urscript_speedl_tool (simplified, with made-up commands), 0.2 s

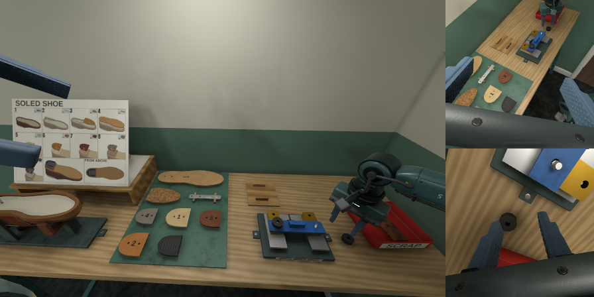R 349 450 301, 1 100 2, -64 -1 77, 45. L -188 65 170, 72 56 42, 35 23 -91, 110. Base. Camera 531, 0 54 84, 100 0 0

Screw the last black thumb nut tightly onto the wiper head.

right: speedl(in_tool([-0.071, -0.080, 0.083, 0.02, 0.02, -1.83]), a=5)
right: rq_move(151)
left: speedl(in_tool([0.000, 0.000, 0.000, 0.00, 0.00, 0.00]), a=5)
left: rq_move(0)
set_base([0.000, 0.000, 0.00])
